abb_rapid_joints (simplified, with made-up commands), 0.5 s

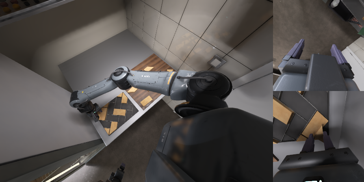R joints 66 4 -89 52 -74 -18 156, 529 -33 73, -1 0 -100, 35 94 0, 33. L joints -46 1 -4 129 16 -83 -13, 170 251 37, 0 0 -100, 0 -100 0, 94. Torso joints 613. Base. Head -64 67. Camera 185 -52 842, 17 -35 -92, -90 -43 0
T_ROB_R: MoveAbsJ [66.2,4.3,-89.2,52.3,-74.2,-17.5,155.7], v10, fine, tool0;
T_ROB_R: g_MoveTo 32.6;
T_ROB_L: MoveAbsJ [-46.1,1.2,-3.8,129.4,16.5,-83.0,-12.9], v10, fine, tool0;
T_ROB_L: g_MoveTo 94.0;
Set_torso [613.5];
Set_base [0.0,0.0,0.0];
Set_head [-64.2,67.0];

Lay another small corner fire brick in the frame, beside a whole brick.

T_ROB_R: MoveAbsJ [66.1,-2.1,-89.3,42.0,-72.6,-17.0,155.7], v100, fine, tool0;
T_ROB_R: g_MoveTo 25.7;
T_ROB_L: MoveAbsJ [-46.1,0.9,-3.6,129.4,16.4,-83.0,-13.1], v10, fine, tool0;
Set_head [-64.1,67.0];
